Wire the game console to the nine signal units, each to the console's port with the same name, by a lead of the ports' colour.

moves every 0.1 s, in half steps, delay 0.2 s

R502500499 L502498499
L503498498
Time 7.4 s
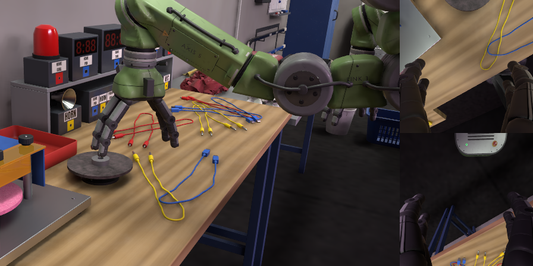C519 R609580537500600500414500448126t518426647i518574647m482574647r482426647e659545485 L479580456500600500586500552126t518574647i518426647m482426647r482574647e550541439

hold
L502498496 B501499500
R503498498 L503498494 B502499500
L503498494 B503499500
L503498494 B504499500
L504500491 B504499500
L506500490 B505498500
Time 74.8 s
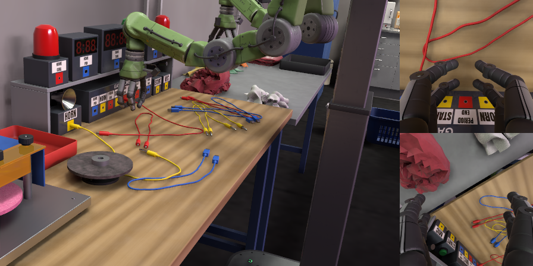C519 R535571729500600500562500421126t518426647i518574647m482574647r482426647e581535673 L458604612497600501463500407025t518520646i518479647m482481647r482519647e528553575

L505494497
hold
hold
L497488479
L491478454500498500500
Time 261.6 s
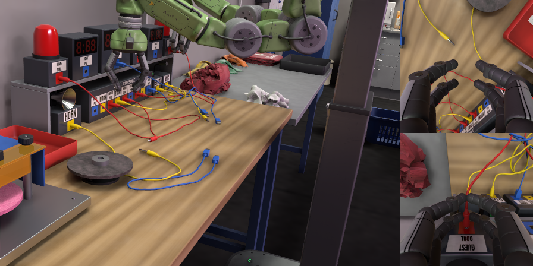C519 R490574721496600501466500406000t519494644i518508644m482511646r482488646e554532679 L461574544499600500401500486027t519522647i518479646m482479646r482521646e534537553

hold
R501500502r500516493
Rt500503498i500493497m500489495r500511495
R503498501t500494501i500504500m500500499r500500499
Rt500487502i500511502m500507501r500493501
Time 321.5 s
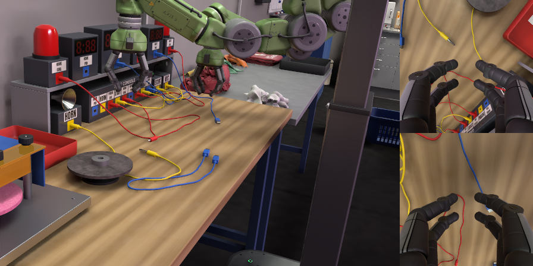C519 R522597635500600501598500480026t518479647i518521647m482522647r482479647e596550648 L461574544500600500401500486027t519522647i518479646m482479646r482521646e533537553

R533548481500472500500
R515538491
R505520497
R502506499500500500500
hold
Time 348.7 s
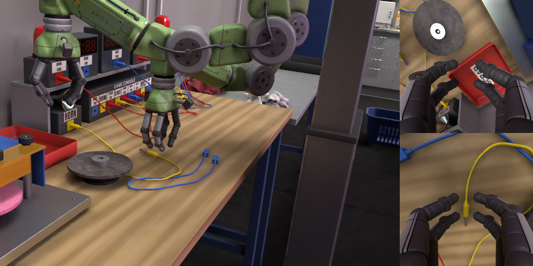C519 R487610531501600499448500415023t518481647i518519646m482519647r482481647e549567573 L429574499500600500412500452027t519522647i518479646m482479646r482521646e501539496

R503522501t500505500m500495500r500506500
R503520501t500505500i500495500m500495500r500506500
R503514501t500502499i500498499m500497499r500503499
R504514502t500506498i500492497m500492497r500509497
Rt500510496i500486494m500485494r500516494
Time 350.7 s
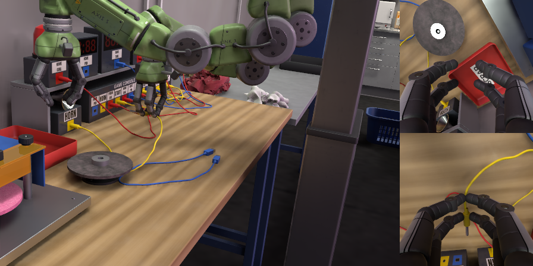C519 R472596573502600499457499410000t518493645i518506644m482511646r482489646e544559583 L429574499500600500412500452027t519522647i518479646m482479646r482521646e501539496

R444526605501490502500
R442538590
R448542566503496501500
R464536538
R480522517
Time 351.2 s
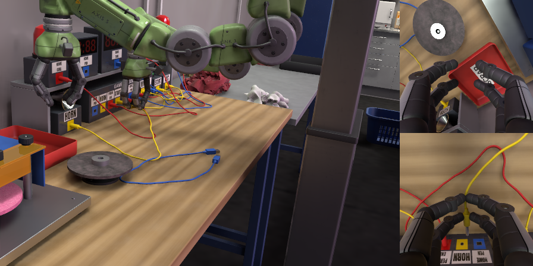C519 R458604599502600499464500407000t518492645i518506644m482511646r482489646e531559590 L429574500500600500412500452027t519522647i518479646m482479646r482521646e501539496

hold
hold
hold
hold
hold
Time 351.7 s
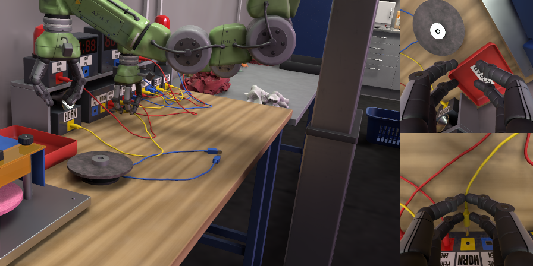C519 R455607601502600500464500407000t518492645i518506644m482511646r482489646e529559591 L429574499500600500412500452027t519522647i518479646m482479646r482521646e501539496

R489502504500502504500
R477502509501502506500
R479500508
R485498506
R487498505
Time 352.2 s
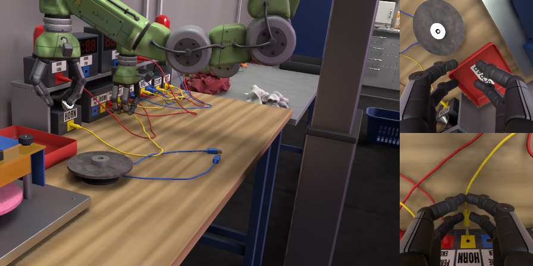C519 R451608602499600500463500407000t518492645i518506644m482511646r482489646e527558592 L429574499500600500412500452027t519522647i518479646m482479646r482521646e501539496

R487498505
R491498505500500504500
R495500503501500506500
R497500502501500506500
R497500502503500505500
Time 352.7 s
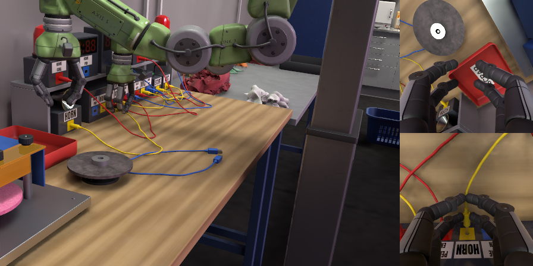C519 R448608603497600501463500407000t518492645i518506644m482511646r482489646e525557592 L429574499500600500412500452027t519522647i518479646m482479646r482521646e501539496

R499500503502500503500
hold
hold
R493498504
R487498505
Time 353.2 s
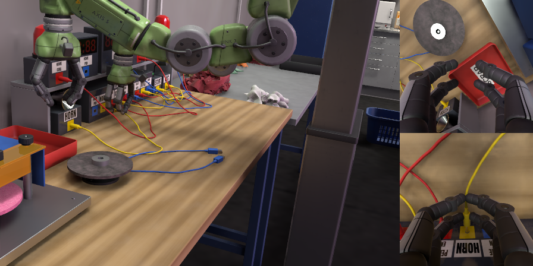C519 R447608604495600502463500407000t518492645i518506644m482511646r482489646e526558592 L429574499500600500412500452027t519522647i518479646m482479646r482521646e501539496

R483498507
R486498508
R488498507
hold
Rt500503498i500495497m500489495r500512495
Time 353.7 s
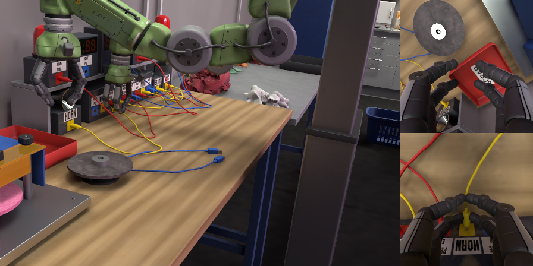C519 R445608604495600502463500407000t518492645i518506644m482511646r482489646e523557592 L430573499500600500412500452027t519522647i518479646m482479646r482521646e501539496

R496498505t500495501i500505501m500500499r500501499
R498498504t500489502i500513503m500507501r500493501
R499500503t500488502i500514503m500508501r500492501
Ri500512502m500508501r500491501
Ri500505501m500504501r500496501
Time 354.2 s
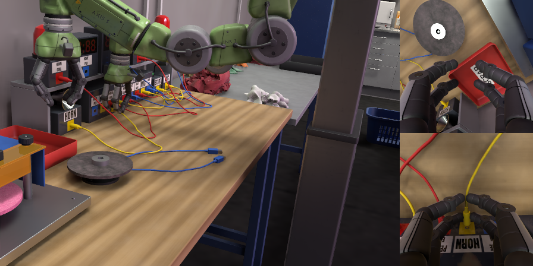C519 R444608605495600502463500407016t518483646i518515646m482516646r482484646e523557592 L429574500500600500412500452027t519522647i518479646m482479646r482521646e501539496

Rr500499500
hold
Rt500501500i500499500
hold
R506500499499500498500
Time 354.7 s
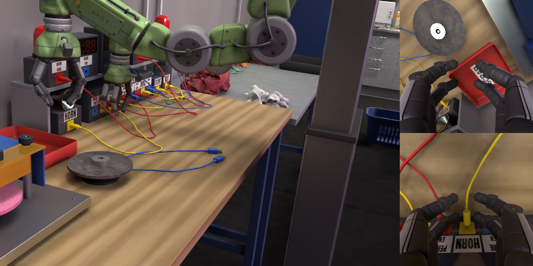C519 R445608605494600502463500407024t518480646i518520647m482520647r482480647e524557592 L429574499500600500412500452027t519522647i518479646m482479646r482521646e501539496

R516500495499498494500
R519500493498498492500
R518500494
R514498496t500501500i500497499m500496499r500503499
Rt500505498i500492497m500491497r500508497
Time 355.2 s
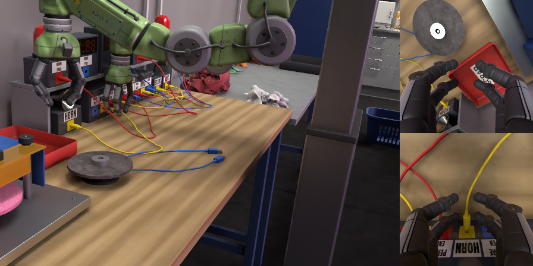C519 R448609603499600501464500407023t518481646i518520647m482520647r482480647e524557592 L429574499500600500412500452027t519522647i518479646m482479646r482521646e501539496

R504500500t500501500i500498500m500497499r500502500
R503500501t500504499i500494499m500494498r500505499
Rt500502501i500499501m500499501r500501501
Rt500503501i500497501m500498501r500503501
Rt500503501i500497501m500499502r500502501
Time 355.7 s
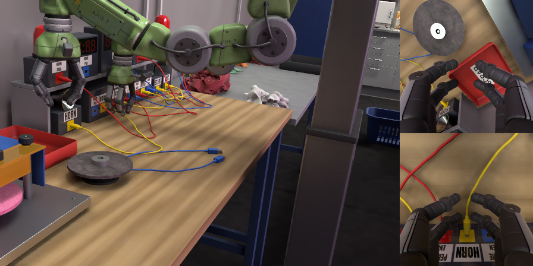C519 R448609603499600501464500407013t518485646i518514645m482513645r482486645e525557592 L429574499500600500412500452027t519522647i518479646m482479646r482521646e501539496

Rt500504501m500497501r500503501
Rt500505500i500495500m500496500r500504500
Rt500505500i500495500m500495500r500505500
Rt500506500i500495500m500495500r500505500
Rt500505500i500495500m500499500r500501500
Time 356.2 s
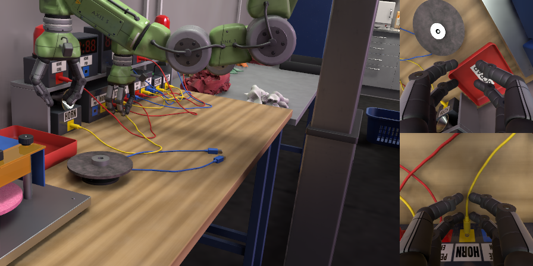C519 R448609603499600501464500407003t518491647i518510647m482510647r482490647e525557592 L429574499500600500412500452027t519522647i518479646m482479646r482521646e501539496

Rt500505500i500494500
Rt500506499i500493499m500500499r500500499
Rt500506499i500492499
Rt500506497i500492496m500492497r500507497
Rt500506497i500490495m500491497r500509497
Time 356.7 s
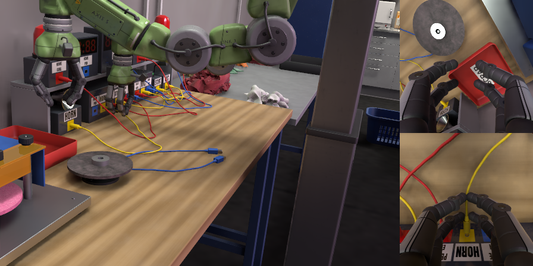C519 R448609603499600501464500407000t518496648i518507649m482509647r482490646e525557592 L429574499500600500412500452027t519522647i518479646m482479646r482521646e501539496

Ri500491495r500508498
hold
R503496501
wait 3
R496496505i500490496r500508497
R490494506t500506497m500491497
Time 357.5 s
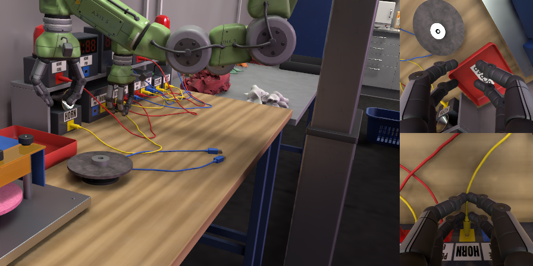C519 R448608603499600501464500407000t518496647i518507648m482509647r482491647e525557592 L429574499500600500412500452027t519522647i518479646m482479646r482521646e501539496

R485492509i500489495r500509497
R478490511t500507497i500488495m500490496r500510496
R475492513i500487494m500488495
R473492514t500508496i500486494m500487495r500512495
R480492509i500486493
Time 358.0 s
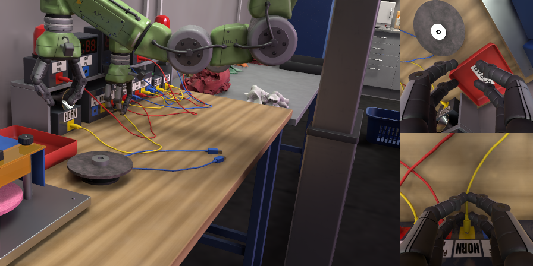C519 R446608604500600500464500407000t519496647i518507648m482509647r482491647e522555593 L430573499500600500412500452027t519522647i518479646m482479646r482521646e501539496

hold
Rm500487494
hold
R488492507 L502502503
R496494505t500503497i500492495m500493496r500507496 L515506514
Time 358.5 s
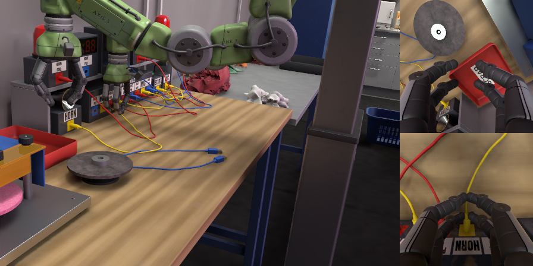C519 R445608604500600500464500407000t519496647i518507648m482509647r482491647e520554593 L430573499500600500412500452027t519522647i518479646m482479646r482521646e501539496

R505496501t500492499i500504498m500503498r500497498 L533514532500502500500
R505496501t500486500i500512499m500510499r500491499 L558524551500508500500
Rt500486501i500513500m500510500r500490500 L583530565500518500500
Rm500510500r500490500 L594534568500530500500
Rm500504500r500495500 L595536567499542498500
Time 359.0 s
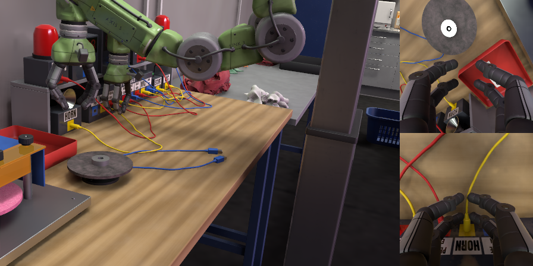C519 R445608605499600500464500407019t519482647i518517647m482518647r482483646e522556593 L443579511499600499408499461027t519522647i518479646m482479646r482521646e512544497

R508496498r500499500 L595536562501546497500
R505494497 L596538560501548497500
R502498499m500499500 L595538555502548499500
R497502502 L597538554502548499500
L600538548499548498500
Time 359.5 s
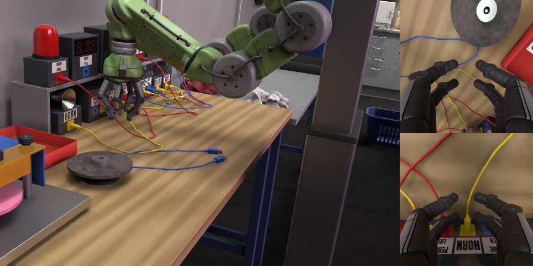C519 R446607604499600501464500407024t519480647i518520647m482520646r482480646e523556593 L466588526499600499400499498027t519522647i518479646m482479646r482521646e532552494

R500500500 L604538543499546498500
L606538535501546497500
R503498498 L609538526502548499500
R506496499 L610538514502548499500
R508492498 L610538502501546497500
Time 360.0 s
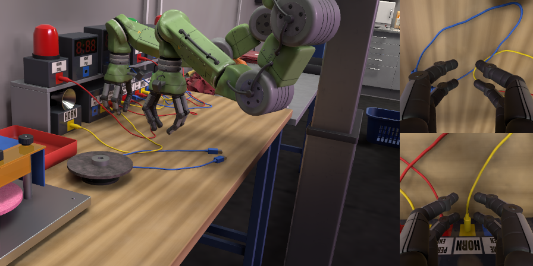C519 R446608604499600500464500407024t519480647i518520647m482519646r482480646e522556593 L497600536498600499411499546027t519522647i518479646m482479646r482521646e544557481

R519478496 L606534483501538497500
R532462500500498500500 L597530471502528499500
R554446517500490500500 L569520468502516499500
R573436536500478500500 L543512475499506498500
R580438553499466498500 L522504487
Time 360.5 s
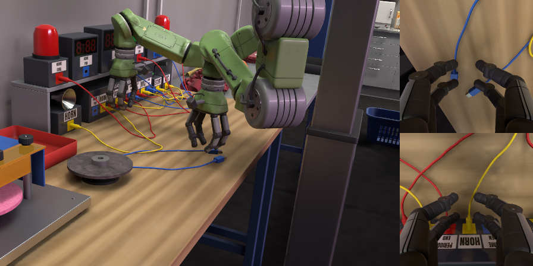C519 R455598606498600501469500405024t519480647i518520647m482519646r482480646e528557593 L520607530498600499426499567027t519522647i518479646m482479646r482521646e543556459

R578446565500458496500
R575452576501454497500
R571458581501452497500
R571462584501452497500
R570466587501452497500
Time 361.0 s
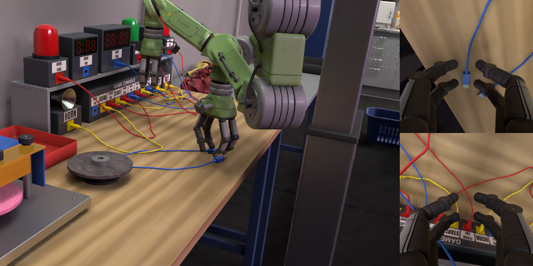C519 R475585625498600500508500400024t519480647i518520647m482519646r482480646e541551596 L522607529499600499426500567027t519522647i518479646m482479646r482521646e542555456

R568470588501452497500
R567472590501452497500
R567474593501452497500
R567476593501456497500e516452523 Le500508500
R563478591502466499500e512464528
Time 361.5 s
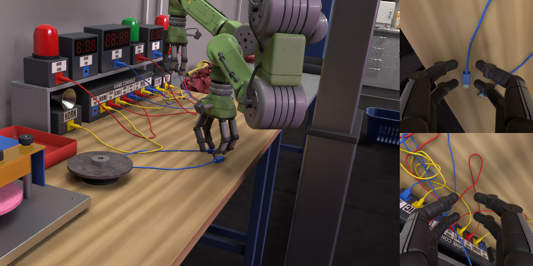C519 R491578646499600499547499412024t519480647i518520647m482519646r482480646e549541602 L522607529499600499426500567027t519522647i518479646m482479646r482521646e542555456

R557480585502478499500
R541486566
R527490542
R513496518
hold
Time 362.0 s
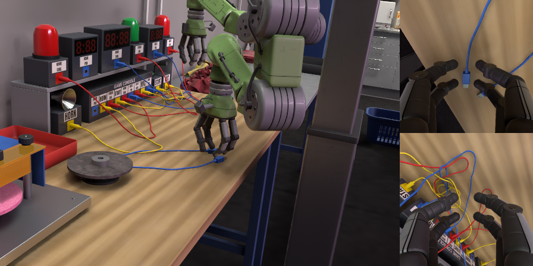C519 R504574666500600499562499421024t519480647i518520647m482519646r482480646e550534609 L522607529499600499426500567027t519522647i518479646m482479646r482521646e542556456

R501498497
hold
hold
hold
hold
R499500498
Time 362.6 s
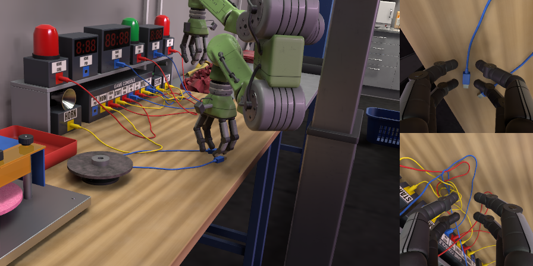C519 R505573666500600499561499421024t519480647i518520647m482519646r482480646e550534609 L522607529499600499426500567027t519522647i518479646m482479646r482521646e542556456

hold
hold
hold
L501518502500502500500
L501534502500504500500t500497500i500503500m500502500r500498500
L501534502500504500500t500495500i500505500m500504500r500496500
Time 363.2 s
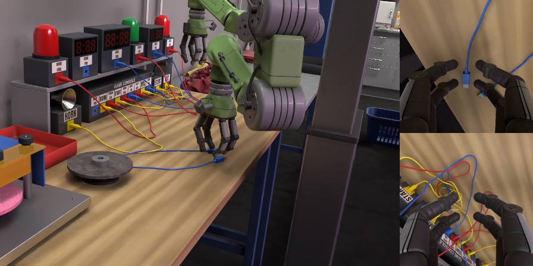C519 R505573666500600499561499421024t519480647i518520647m482519646r482480646e550534609 L522609529499600499426500568027t519522647i518479646m482479646r482521646e542557457

L502526499m500504500r500496500
L502520499t500495500i500505500m500504500r500496500
L502518499t500495500i500505500m500504500r500496500
L502512499m500504500r500496500
hold
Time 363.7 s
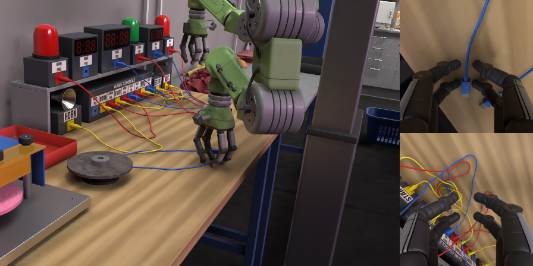C519 R505573666500600499561499421024t519480647i518520647m482519646r482480646e550534609 L522615530499600499428500569015t519515647i518485646m482483646r482516646e542558456

L501514497r500497500
Lt500497499i500505499m500504499r500496499
Lt500489495i500515493m500515494r500485494
L501510497t500482491i500525487m500525488r500476488
L497492499t500483491i500524486m500527487r500473486
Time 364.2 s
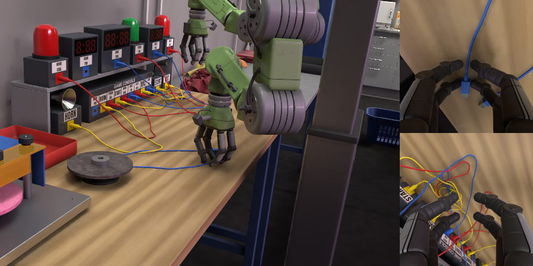C519 R505574666500600499561499421024t519480647i518520647m482519646r482480646e550534609 L522615530499600500428500569000t519508644i518493644m482486645r482513645e542558456

R502498499 L490470506498498501500i500521488r500474487
L467446527500488500500
L448436545500474500500
L436444557500456500500
L432458561500440500500
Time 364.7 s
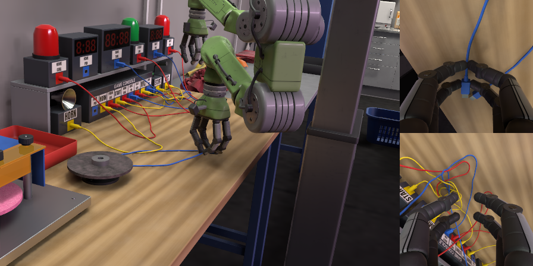C519 R505573666500600500561499421024t519480647i518520647m482519646r482480646e550534609 L515606536499600499421500562000t519507644i518494644m482487645r482512645e543559466

L430470562500430500500
L427476562501430502500
L426482560501430502500
L428486559503430501500
L427488562503430501500
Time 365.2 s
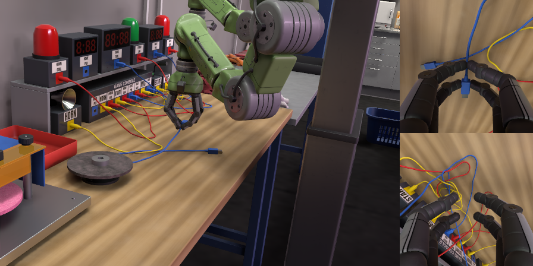C519 R505574666500600499561499421024t519480647i518520647m482519646r482480646e550534609 L494598555501600499400501498000t519507644i518494644m482487645r482512645e534561492

L427492562501432502500
L426496560501432502500
L425500558502432503500
L425504558502430503500
L425510558502430503500
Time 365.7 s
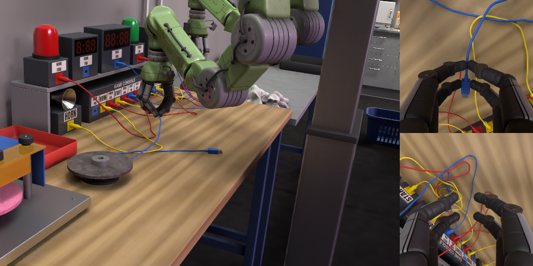C519 R505574666500600500561499421024t519480647i518520647m482519646r482480646e550534609 L476597570500600500418500443000t519507644i518494644m482487645r482512645e519562513

L426514555504432502500
L426520555504436502500
L424530552501458502500
L428538547501484502500
L447536532
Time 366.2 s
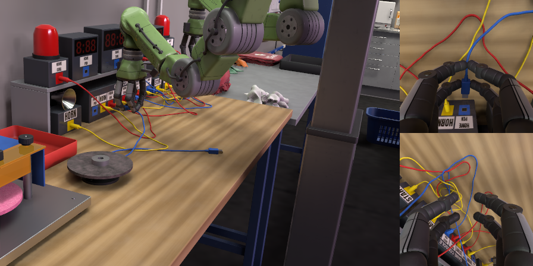C519 R505574666500600500561499421024t519480647i518520647m482519646r482480646e551534609 L455602586500600499463499407000t519507644i518494644m482487645r482512645e503559529

L468528517504500502500
L489516504
hold
hold
hold
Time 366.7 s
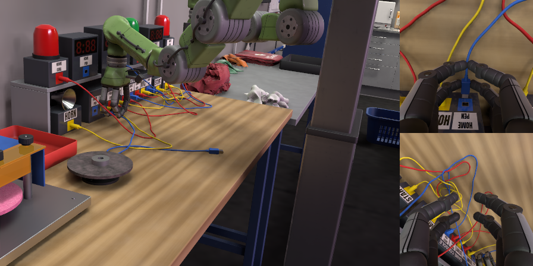C519 R505573666500600499561499421024t519480647i518520647m482519646r482480646e551534609 L446608592499600500464500407000t519507644i518494644m482487645r482512645e498555534

hold
hold
L501500497
L500500496
hold
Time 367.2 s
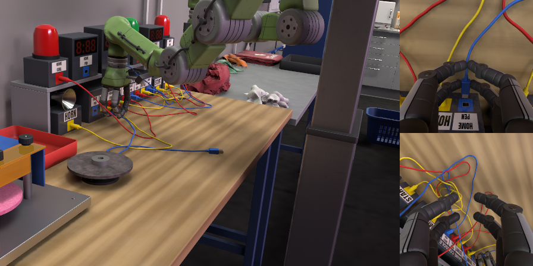C519 R505574666500600499561499421024t519480647i518520647m482519646r482480646e551534609 L446608592499600501464500407000t519507644i518494644m482487645r482512645e498555533

hold
hold
L510482494
L523464488
L547450477
L569446464
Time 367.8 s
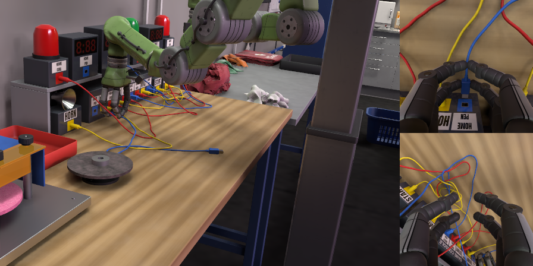C519 R505574666500600499561499421024t519480647i518520647m482519646r482480646e551534609 L448606591499600501464500407000t519507644i518494644m482487645r482512645e499556532

L585462452499500498500
L592484448498500497500
L591510446
L589528447498502497500
L583544448497502495500
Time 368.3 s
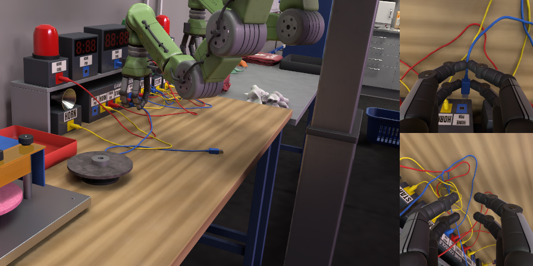C519 R505573666500600499561499421024t519480647i518520647m482519646r482480646e551534609 L468597580499600501464501407000t519507644i518494644m482487645r482512645e513564520

L574554452
L559556463
L542550473
L523538484
L509526492
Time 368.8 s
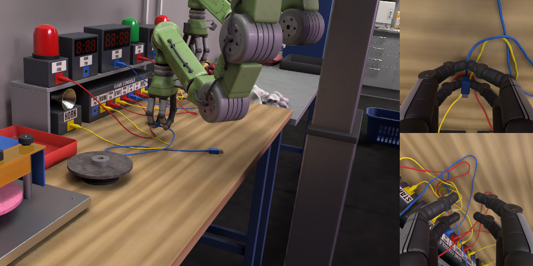C519 R505574666500600499561499421024t519480647i518520647m482519646r482480646e550534609 L487611568501600500463500407000t519507644i518494644m482487645r482512645e525571505

hold
L501502497
hold
hold
hold
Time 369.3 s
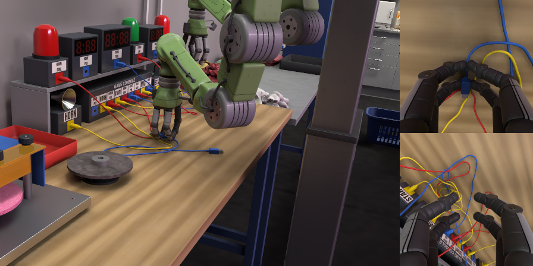C519 R505574666500600499561499421024t519480647i518520647m482519646r482480646e550534609 L488614567501600500463500407000t519507644i518494644m482487645r482512645e527572503

Lt500486493i500520489
L502498499t500492496i500513493m500518492r500482492
Lt500504501i500497500m500504499r500497499
Lt500513503i500486503m500494502r500507502
Lt500514503i500484503m500492502r500509502
Lt500511502i500486503m500492501r500509501
Lt500504500i500494501m500495500r500505500
Lm500499500r500503500
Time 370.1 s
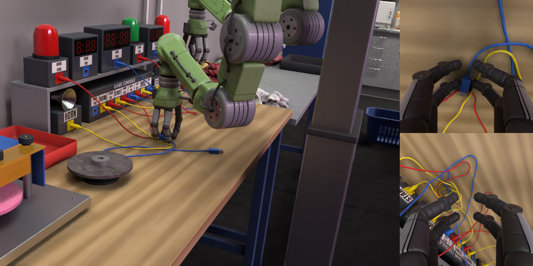C519 R505574666500600499561499421024t519480647i518520647m482519646r482480646e550534609 L488614567501600500463500407024t519521647i518480646m482480647r482520647e527572504

Lr500501500
L501498497r500500501
L501496497
L501488497r500499500
L501478497
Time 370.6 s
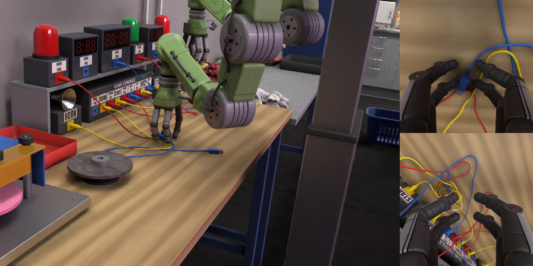C519 R505574666500600499561499421024t519480647i518520647m482519646r482480646e550534609 L488614567501600500463500407027t519521646i518479647m482479647r482522647e526572504

L503468498
L502464499
L501476497
L501492497499500498500
hold
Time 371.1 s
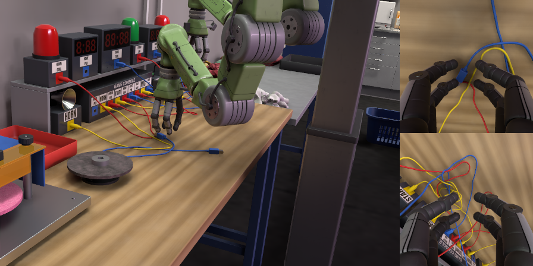C519 R505574666500600499561499421024t519480647i518520647m482519646r482480646e550534609 L489607567501600500463500407027t519521646i518479647m482479647r482521646e526570505

hold
hold
hold
L503494498500510500500
L503490498500524500500
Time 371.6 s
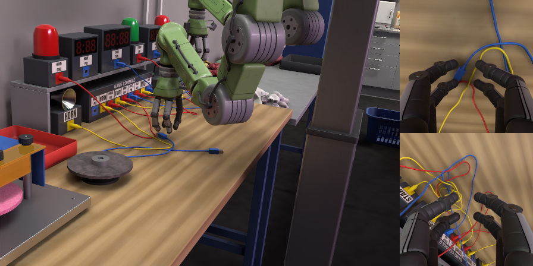C519 R505574666500600499561499421024t519480647i518520647m482519646r482480646e550534609 L488607567502600499463500407027t519521646i518479647m482479647r482521646e525570505

L506496499501540502500
L509504499501552502500
L506506499502544499500
L502506499502526499500
L501504497500512500500
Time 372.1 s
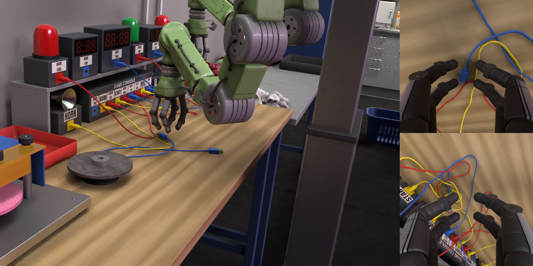C519 R505574666500600499561499421024t519480647i518520647m482519646r482480646e550534609 L490607567501600499434500425027t519521646i518479647m482479647r482521646e526570505

L501502497
hold
hold
L504514500500502500500
L508530502500504500500
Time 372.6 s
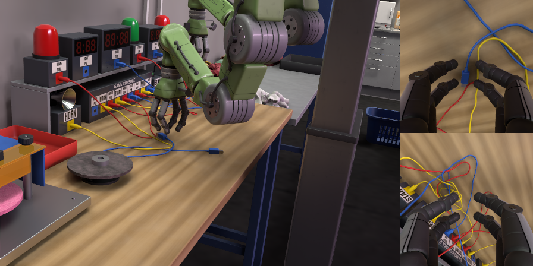C519 R505574666500600499561499421024t519480647i518520647m482519646r482480646e550534609 L490608567501600499430500429027t519521646i518479647m482479647r482521646e526570505

L505530501501504502500
L504524500
L502514499500502500500
L500508496500506500500t500498500i500503500m500503500r500498500
L496504493500510500500t500495500i500505500m500505500r500495500
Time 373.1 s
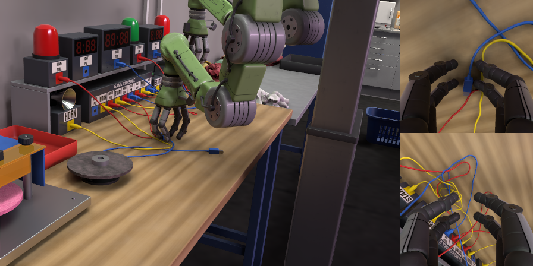C519 R505574666500600499561499421024t519480647i518520647m482519646r482480646e550534609 L491614568501600499428500431027t519521646i518479647m482479647r482521646e527571504

L495502491500514500500m500505500
L496504493500510500500t500495500i500505500m500505500r500495500
L500510496t500495500i500505500m500505500r500495500
L500510496m500505500
L500512496t500496499i500507498m500508498r500493498
